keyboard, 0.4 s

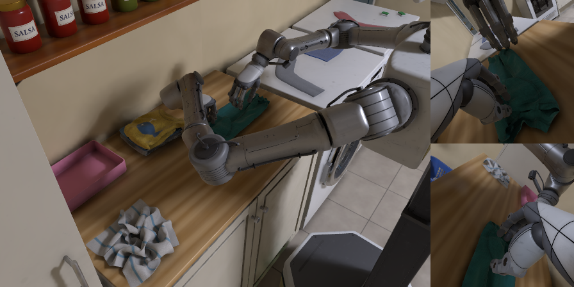R 105 790 1110, -11 99 1, -72 -7 -69, 44, tips 14 20 134, 25 81 135, 7 81 135, -11 82 132. L -27 851 1074, 14 99 10, -62 17 -77, 8, tips 17 -38 134, 25 -63 135, 6 -63 135, -11 -63 131. Base. Camera 915, 0 67 75, 100 0 0

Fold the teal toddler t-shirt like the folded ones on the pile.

R> a39 f17 s36 i1 q3 L> a11 r2 w6 k2 j1 z8 thumb -1 4 0 index 0 -4 0 middle 0 -3 0 ring 0 -4 0
